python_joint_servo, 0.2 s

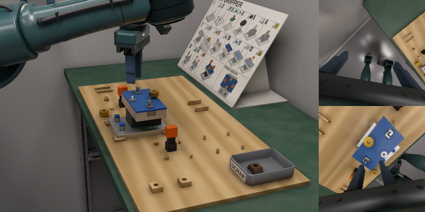R joints 116 54 -114 110 -77 82 124, 432 -245 139, 0 0 -100, -95 -31 0, 36. L joints 116 35 -98 87 -70 98 -128, 489 169 255, 0 0 -100, 0 -100 0, 110. Torso joints 328. Base. Camera -336 -853 484, 75 52 -40, 57 -82 1
right.servo_j([2.017, 0.937, -1.987, 1.912, -1.343, 1.437, 2.162])
right.gripper.move(0.036)
left.servo_j([2.017, 0.608, -1.715, 1.512, -1.214, 1.706, -2.238])
left.gripper.move(0.110)
torso.move(0.328)
base.move(0.000, 0.000, 0.000)

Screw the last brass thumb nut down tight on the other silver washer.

right.servo_j([1.979, 0.883, -1.971, 1.941, -1.359, 1.406, 1.809])
left.servo_j([2.018, 0.608, -1.714, 1.511, -1.213, 1.707, -2.238])
